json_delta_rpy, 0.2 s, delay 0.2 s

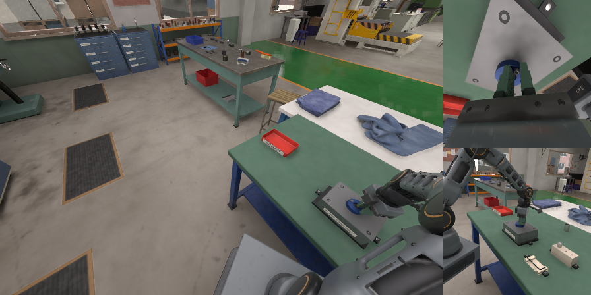R 459 -186 105, 0 1 -100, -95 -31 0, 15. Base. Camera 10 204 684, 60 32 -73, 47 -88 0

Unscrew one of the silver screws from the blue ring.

{"arm": {"position": {"x": 0.2, "y": 0.2, "z": -0.5}, "grip": 0.00}}
